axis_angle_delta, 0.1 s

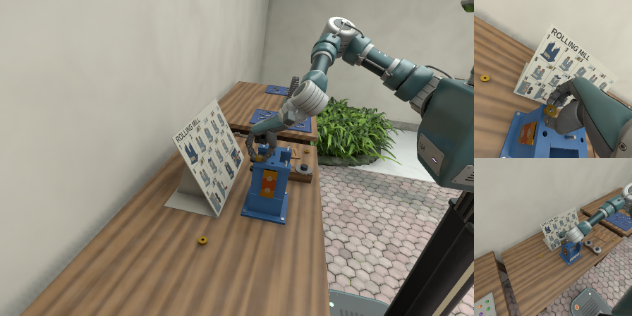R 528 -8 983, 1 -1 -100, 97 -24 1, 20, tips 15 30 124, 24 64 125, 6 66 126, -10 40 66, -22 39 60. Base. Camera 473 690 1362, 15 -86 -49, -97 -22 8

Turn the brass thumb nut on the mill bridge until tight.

position: -0.1 0.0 0.0; rotation: 0.01 0.01 -1.00 6.5; gripper: 0.2; thumb: 0.4 3.2 -1.5; index: -0.2 -1.4 -0.6; middle: -0.1 -1.6 -0.8; ring: 0.0 0.0 -0.3; little: 0.1 0.0 -0.3
base: 0.0 0.0 0.0
